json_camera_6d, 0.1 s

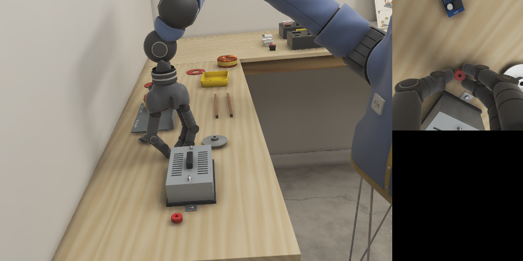R -57 45 1089, 10 91 40, 87 -27 41, 13, tips 0 -18 176, 15 18 178, -15 18 178. Camera 494, -9 -91 -40
{"arm": {"position": [-0.057, 0.045, 1.089], "rotation": [-0.481, -0.308, 0.821, 0.871, -0.272, 0.408], "gripper": 0.013, "thumb": [0.000, -0.018, 0.176], "index": [0.015, 0.018, 0.178], "middle": [-0.015, 0.018, 0.178]}}

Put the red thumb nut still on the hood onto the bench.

{"arm": {"position": [-0.056, 0.046, 1.089], "rotation": [-0.483, -0.307, 0.820, 0.870, -0.274, 0.410], "gripper": 0.029, "thumb": [0.000, -0.027, 0.177], "index": [0.015, 0.026, 0.178], "middle": [-0.015, 0.026, 0.178]}}
